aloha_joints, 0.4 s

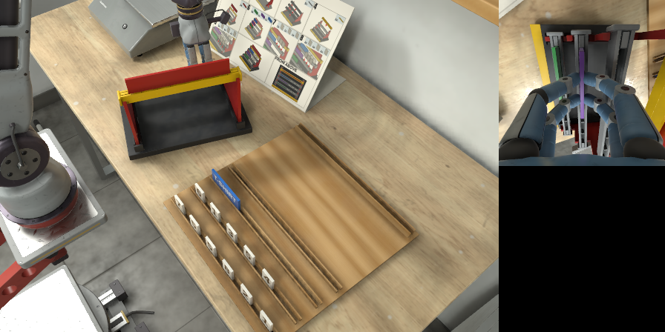R joints -6 18 111 -7 53 120, 762 29 149, -1 -10 -100, -34 -94 9, 0, tips 18 -8 146, 18 9 146, -18 8 147, -18 -8 146. Torso joints 413. Base. Camera 332 -745 900, 36 47 -80, 79 -61 0
[-0.110, 0.314, 1.933, -0.119, 0.920, 2.098, 0.00, 0.018, -0.008, 0.146, 0.018, 0.009, 0.146, -0.018, 0.008, 0.147, -0.018, -0.008, 0.146, 0.413, 0.000, 0.000, 0.000]

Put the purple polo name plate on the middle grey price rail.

[-0.106, 0.329, 1.923, -0.114, 0.923, 2.091, 0.00, 0.018, 0.007, 0.138, 0.018, -0.012, 0.135, -0.018, -0.016, 0.134, -0.018, 0.014, 0.134, 0.413, 0.000, 0.000, 0.000]
